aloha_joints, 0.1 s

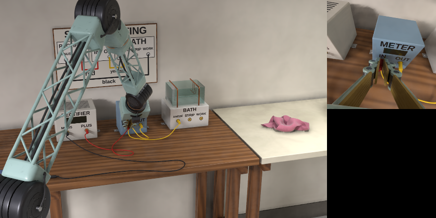R joints 8 44 103 -78 -28 -133, 1015 18 67, 63 37 -69, 51 -86 0, 11. Torso joints 23. Base. Camera -991 -697 948, 90 24 -35, 26 -97 0
[0.138, 0.769, 1.790, -1.356, -0.482, -2.315, 0.06, 0.023, 0.000, 0.000, 0.000]

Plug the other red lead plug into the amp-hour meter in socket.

[0.140, 0.769, 1.788, -1.376, -0.486, -2.301, 0.00, 0.023, 0.000, 0.000, 0.000]
